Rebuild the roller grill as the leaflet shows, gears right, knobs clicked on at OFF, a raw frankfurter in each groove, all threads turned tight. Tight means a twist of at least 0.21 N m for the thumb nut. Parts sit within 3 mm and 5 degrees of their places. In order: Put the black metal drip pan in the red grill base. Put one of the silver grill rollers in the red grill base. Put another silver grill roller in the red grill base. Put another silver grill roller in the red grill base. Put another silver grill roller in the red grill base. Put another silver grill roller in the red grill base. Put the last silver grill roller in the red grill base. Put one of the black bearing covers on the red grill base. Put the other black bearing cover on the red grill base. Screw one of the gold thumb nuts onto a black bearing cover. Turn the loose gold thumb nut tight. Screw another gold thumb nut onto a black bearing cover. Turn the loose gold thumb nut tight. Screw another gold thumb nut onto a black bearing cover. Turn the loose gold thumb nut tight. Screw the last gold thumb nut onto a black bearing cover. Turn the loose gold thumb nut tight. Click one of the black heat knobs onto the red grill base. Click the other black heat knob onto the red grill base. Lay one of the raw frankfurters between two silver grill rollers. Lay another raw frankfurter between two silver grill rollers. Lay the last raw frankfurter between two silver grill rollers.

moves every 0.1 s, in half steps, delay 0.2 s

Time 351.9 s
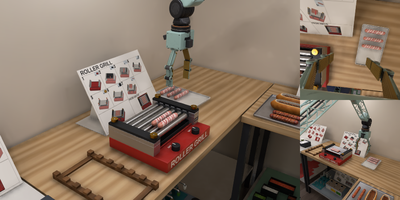C525 R538630592500600498562501578136e603476526

R528526604506502500500
R522540581
R514556556
R506564529
R502562512
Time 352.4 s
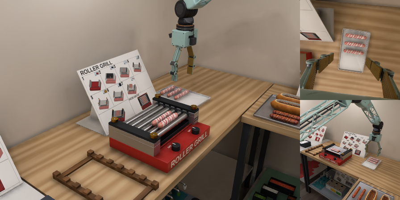C525 R547635621500600498564501577136e607491543

R500546503
R497532500
R499514498
hold
hold
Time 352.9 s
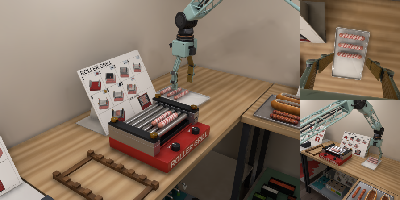C525 R548650627500600499564500577136e606500548

hold
hold
hold
R500508500
R499518498
R499532498
